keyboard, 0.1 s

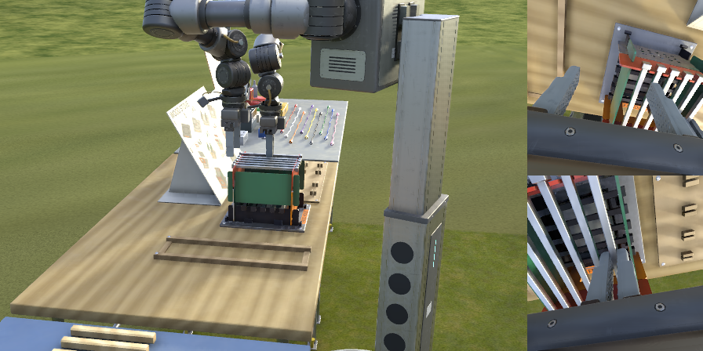R 24 526 1871, 0 100 0, 16 0 99, 7. L -81 473 1727, 0 100 0, 15 0 99, 79. Base. Camera 708, 0 31 95, 100 -1 0

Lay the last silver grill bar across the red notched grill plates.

R> f1 x7
